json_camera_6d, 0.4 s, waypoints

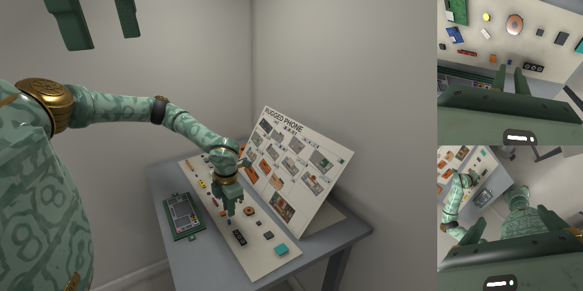R -119 -125 248, 8 86 50, -5 50 -86, 110. L 33 201 715, 8 87 50, 44 41 -80, 20. Base. Camera 603, -8 -86 -50
{"right": {"position": [-0.119, -0.125, 0.248], "rotation": [0.995, -0.046, -0.084, -0.050, 0.504, -0.862], "gripper": 0.110}, "left": {"position": [0.033, 0.201, 0.715], "rotation": [0.893, -0.283, 0.350, 0.443, 0.414, -0.795], "gripper": 0.020}, "base": [0.000, 0.000, 0.000]}

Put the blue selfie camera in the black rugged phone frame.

{"right": {"position": [-0.119, -0.125, 0.248], "rotation": [0.995, -0.046, -0.084, -0.050, 0.504, -0.862], "gripper": 0.110}, "left": {"position": [0.036, 0.237, 0.736], "rotation": [0.893, -0.283, 0.350, 0.443, 0.414, -0.795], "gripper": 0.020}, "base": [0.000, 0.000, 0.000]}
